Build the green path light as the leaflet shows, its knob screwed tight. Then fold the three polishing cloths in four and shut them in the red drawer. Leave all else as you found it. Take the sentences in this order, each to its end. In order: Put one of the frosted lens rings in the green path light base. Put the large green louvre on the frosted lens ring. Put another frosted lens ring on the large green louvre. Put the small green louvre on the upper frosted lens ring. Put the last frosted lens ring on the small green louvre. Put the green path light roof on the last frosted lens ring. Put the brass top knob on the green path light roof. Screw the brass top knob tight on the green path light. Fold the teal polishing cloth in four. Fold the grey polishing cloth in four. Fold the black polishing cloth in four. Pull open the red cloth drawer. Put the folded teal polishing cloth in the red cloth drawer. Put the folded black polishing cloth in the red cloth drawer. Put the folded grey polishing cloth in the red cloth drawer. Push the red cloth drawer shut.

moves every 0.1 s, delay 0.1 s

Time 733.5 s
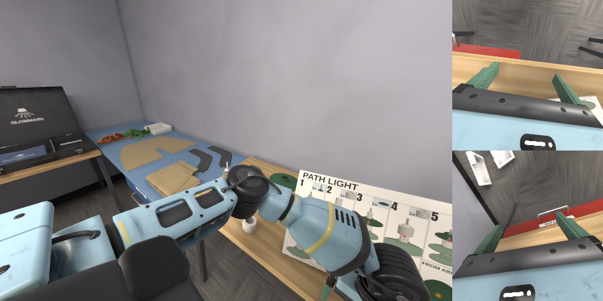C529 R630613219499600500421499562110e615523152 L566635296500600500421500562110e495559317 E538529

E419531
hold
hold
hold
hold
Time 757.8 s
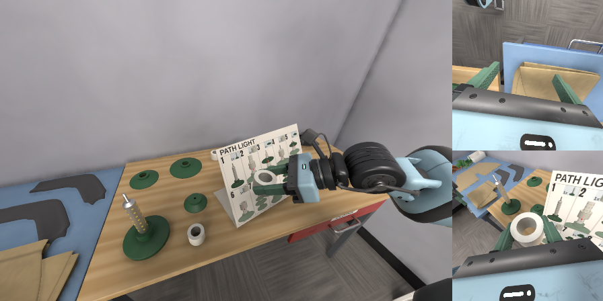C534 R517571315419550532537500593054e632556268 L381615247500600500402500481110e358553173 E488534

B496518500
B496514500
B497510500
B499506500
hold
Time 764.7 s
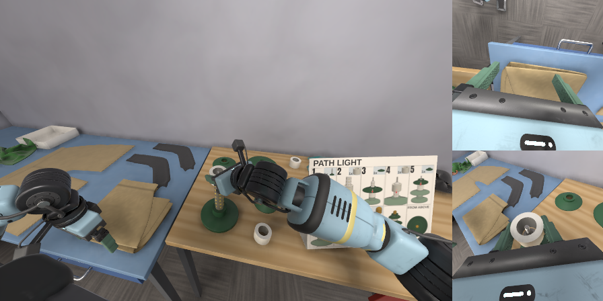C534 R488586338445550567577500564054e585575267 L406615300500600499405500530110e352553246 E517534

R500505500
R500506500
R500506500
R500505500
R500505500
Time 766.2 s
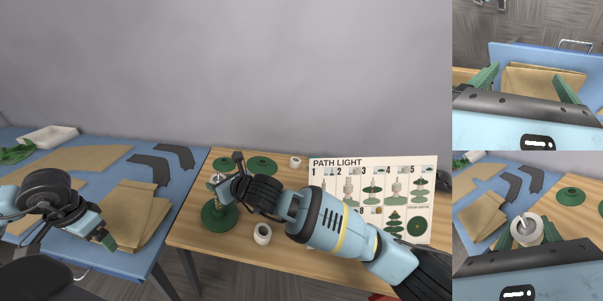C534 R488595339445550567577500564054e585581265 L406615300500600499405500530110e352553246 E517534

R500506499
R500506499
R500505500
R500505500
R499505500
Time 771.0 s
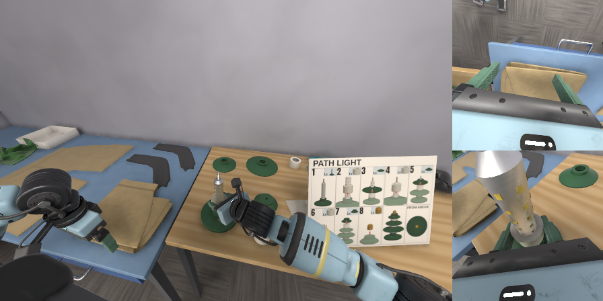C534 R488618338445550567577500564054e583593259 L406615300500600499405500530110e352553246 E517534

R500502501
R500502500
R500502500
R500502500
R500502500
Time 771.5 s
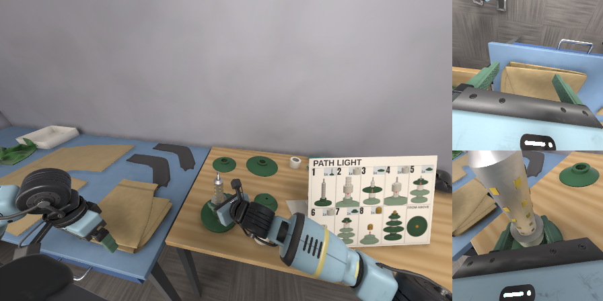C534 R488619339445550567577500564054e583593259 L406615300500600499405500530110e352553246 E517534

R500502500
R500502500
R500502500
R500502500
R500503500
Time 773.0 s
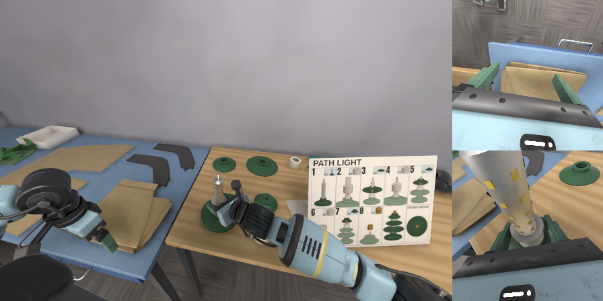C534 R488620339445550567577500564079e582593259 L406615300500600499405500530110e351553246 E517534

hold
hold
R507494492
R513489485
R515487482
R515487482
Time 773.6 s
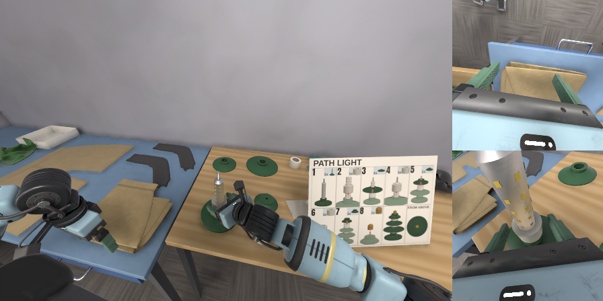C534 R491617334445550567577500564080e588593256 L406615300500600499405500530110e351553246 E517534

R515487483
R515486482
R522485477e527492487
R529484472e534489481
R532483469e536489476
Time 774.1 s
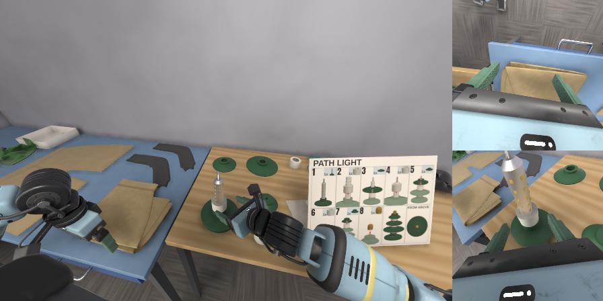C534 R502609323445550567577500564080e602590248 L406615300500600499405500530110e352553246 E517534

R532483469e535488474
R533483470500499500500e534486472
R533482470e534484470
R532483469e532481468
R533484470e531479465
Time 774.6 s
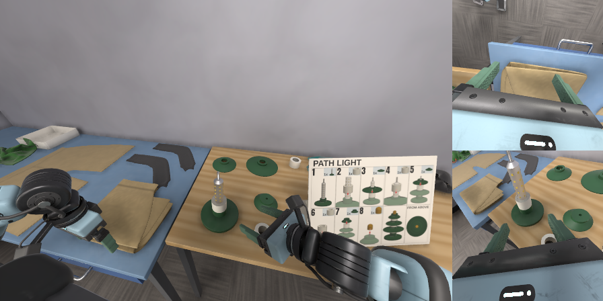C534 R520600306444550566577500564080e620582232 L406615300500600499405500530110e351553246 E517534

R538489474499502499500e530476460
R543495478498503499500
R545496480498503499500
R546498480497504498500
R543499483497503498500
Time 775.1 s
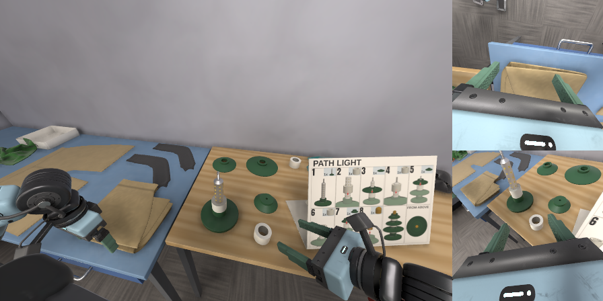C534 R542596292448553568580500561080e634568207 L406615300500600499405500530110e351553246 E517534

R527499490498502499500
hold
hold
hold
hold
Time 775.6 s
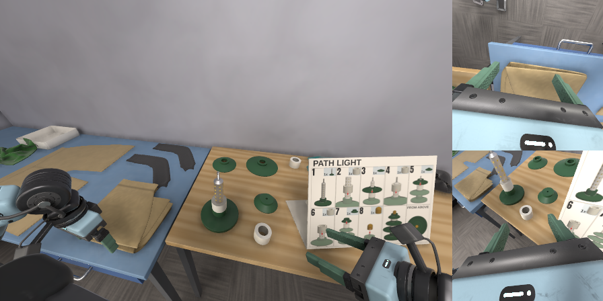C534 R551595289451555568581501558080e636564199 L406615300500600499405500530110e352553246 E517534

E498502
E487519
E468547
E450576
E440590
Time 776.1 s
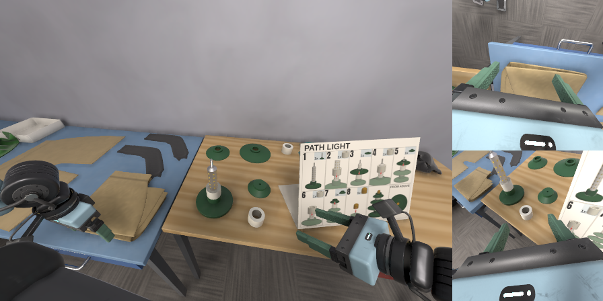C543 R544591296444555562574501567080e638560217 L398611291500600499402500520110e350550232 E511543

E446581
E464554
hold
hold
hold
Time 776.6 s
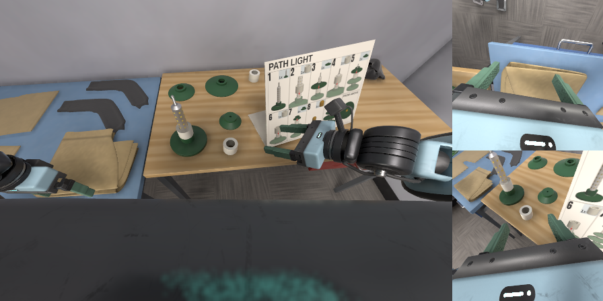C560 R530585308433555550560501580080e637554249 L388605275500600499400500500110e352543207 E500560

hold
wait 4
L500499501500498500500
L500499502501496500500
L500498504501495501500
L499498505502493501500
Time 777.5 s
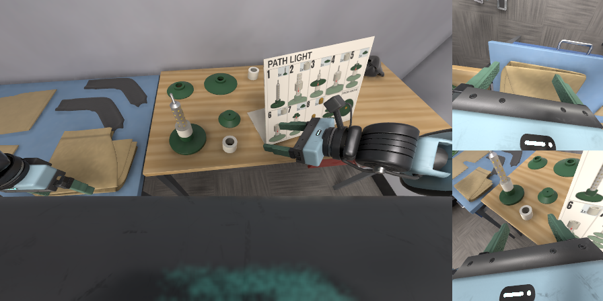C560 R530585308433555549560501580080e637554249 L388604276500600500400500496110e352543208 E500560

L499497506502491501500
L499497506502490500500
L500496508503488500500
L500495509504486501500
L500494510504485501500
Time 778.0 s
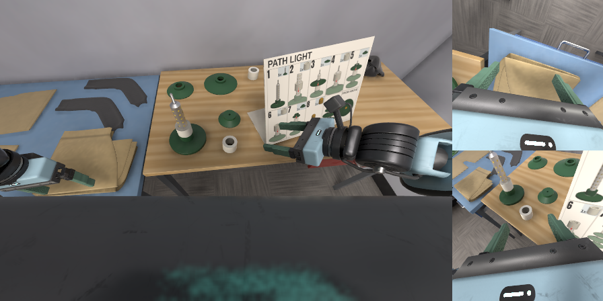C560 R530585308433555549560501580080e637554249 L387603279498600505403499477110e352543209 E500560

L500494511504484500500
L499494512504482500500
L499493513505480500500
L500492513506479499500
L501491514506479498500
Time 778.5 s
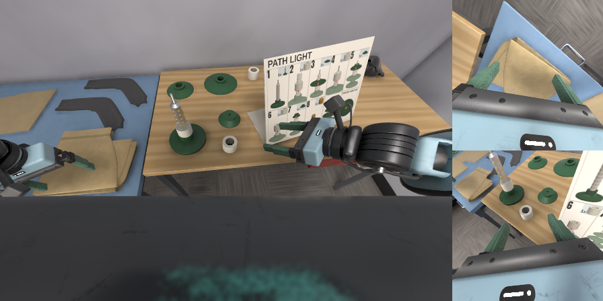C560 R530585308433555550560501580080e637554249 L387599286495599512416503445110e351541212 E500560

L500490515507478498500
L500490516507476498500
L501489516507476497500
L502488516508475496500
L501488516509474495500
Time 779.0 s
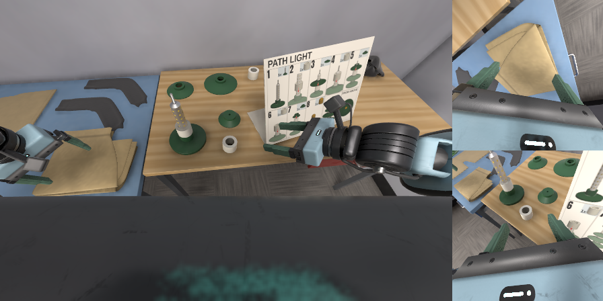C560 R530585308433555549560501580080e637554249 L387593294492597522448515416110e351540217 E500560

L502488516509474494500
L502487516509474493500
L502486516509474493500
L503485516509474492500
L503485516509474491500
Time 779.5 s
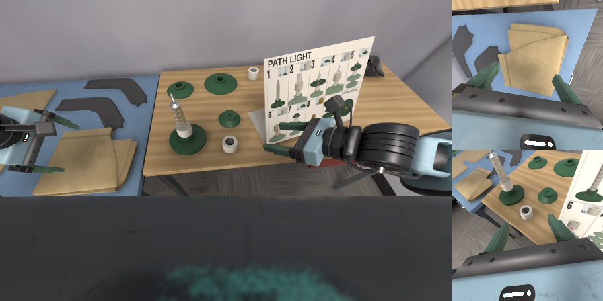C560 R530585308433555550560501580080e637554249 L389586303490593534496534406110e351539221 E500560

L503485516510474490500
L504485516510475490500
L504485515510476489500
L504485514510476488500
L504484514509477488500
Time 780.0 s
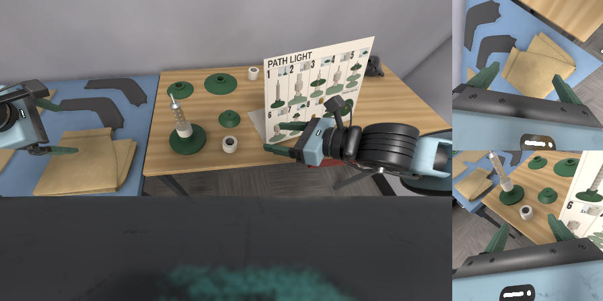C560 R530585308433555549560501580080e637554249 L391578312489588546546546424110e351537225 E500560

L505484514509478488500
L505485513509479487500
L505485512509480487500
L505485511509481487500
L505486510508482487500
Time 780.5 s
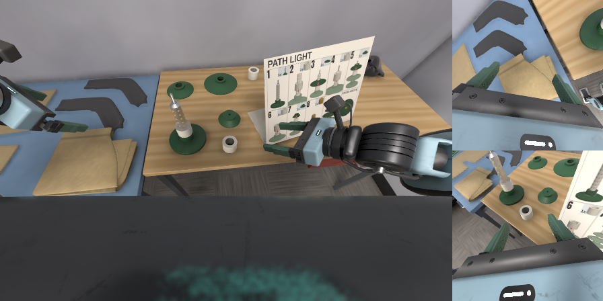C560 R530585308433555550560501580080e637554249 L393569319488582556581540458110e352535229 E500560

L505486510508483488500
L504487509507484488500
L504488508507486488500
L504488508507487489500
L504490507506488490500
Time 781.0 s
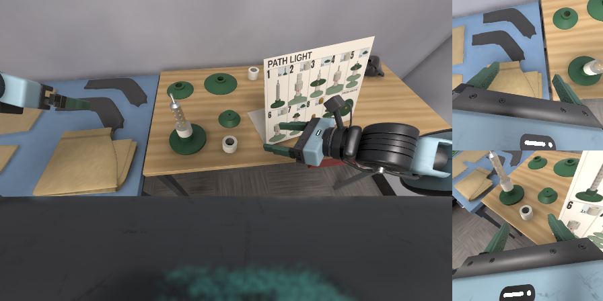C560 R530585308433555549560501580080e637554249 L396562324489576564597523490110e352534232 E500560

L504491506505490491500
L503491505504491492500
L503492504504492492500
L503494504504493493500
L502495503503495495500
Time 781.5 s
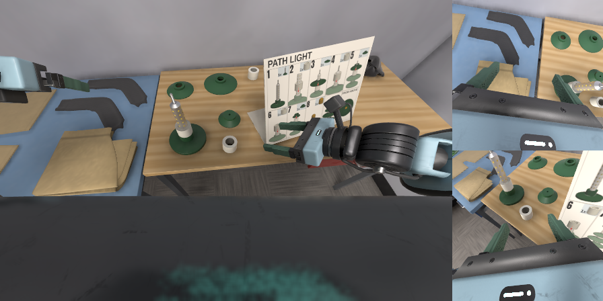C560 R530585308433555549560501580080e637554249 L398557327489572568599506509110e352534234 E500560

L502496502502496496500
L501497502501497497500
L501498501501498498500
hold
hold
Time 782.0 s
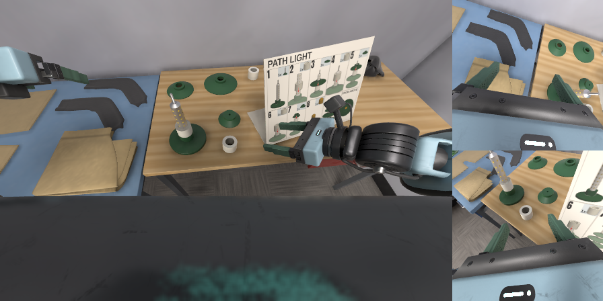C560 R530585308433555549560501580080e637554249 L399555328489571570599500515110e352533235 E500560

hold
B500499500
B501496500
B502492500
B503489500
B504485500
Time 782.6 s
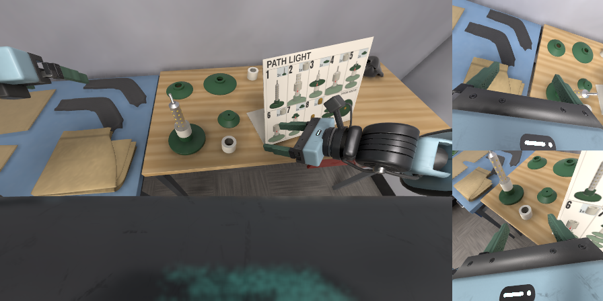C560 R530585308433555550560501580080e638554249 L399555328489571570599500515110e353533235 E500560

B505482500
B505479500
B506477500
B507474500
B508472500
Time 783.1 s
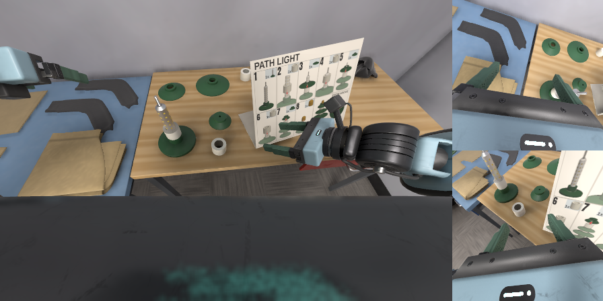C560 R530585308433555550560501580080e639554250 L399555328489570570599500515110e354533235 E500560

B508469500
B509467500
B509465500
B509464500
B510463500
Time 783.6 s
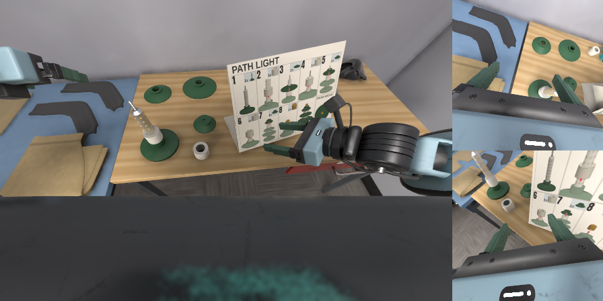C560 R530585308433555549560501580080e639554249 L399555328489571570599500515110e354533235 E500560

B510463500
B510462500
B510461501
B510461501
B510462500
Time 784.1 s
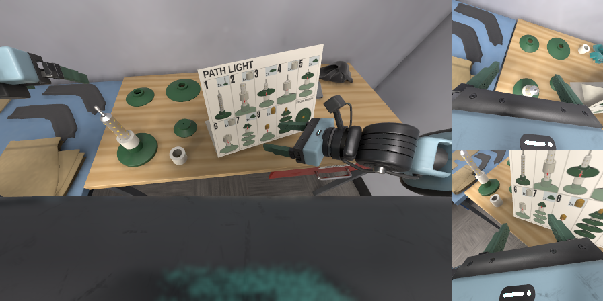C560 R530585308433555550560501580080e639554250 L399555328489571570599500515110e355533235 E500560

B510463500
B510464500
B509465500
B509466500
R500500500 B508468500
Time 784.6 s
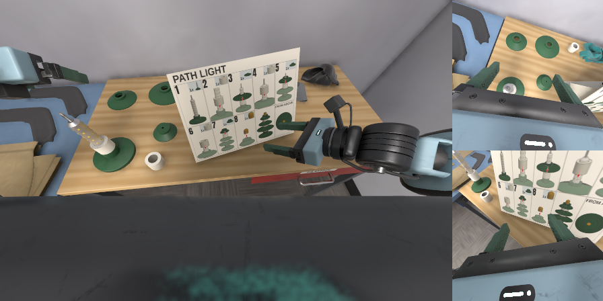C560 R530585308433555549560501580080e639554249 L399555328489571570599500515110e354533235 E500560

B508470500
L499500500 B507473500
B506476500
B506478500
B505481500
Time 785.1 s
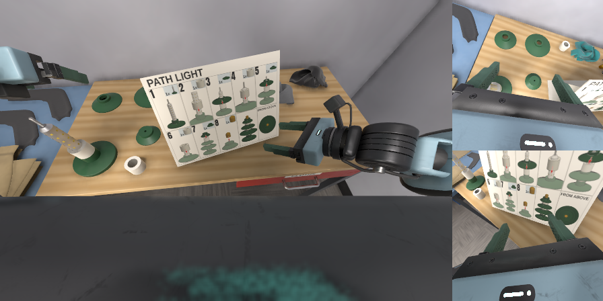C560 R529585308433555549560501580080e638554249 L398555328489571570599500515110e353533235 E500560

B504484500
B503487500
B503491500
B502495500
hold
